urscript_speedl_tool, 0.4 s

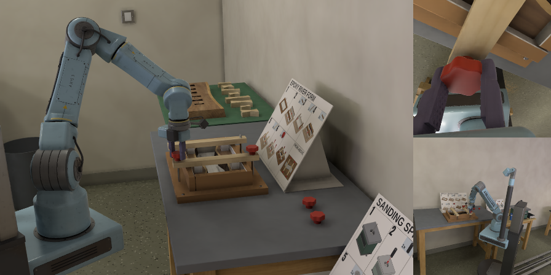R -106 578 1617, 0 100 0, 76 0 -65, 32. Base. Camera 693, -1 31 95, 100 5 0

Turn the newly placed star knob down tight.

speedl(in_tool([-0.029, -0.012, 0.000, 0.00, -0.01, 2.01]), a=5)
rq_move(255)
set_base([0.000, 0.000, 0.000])
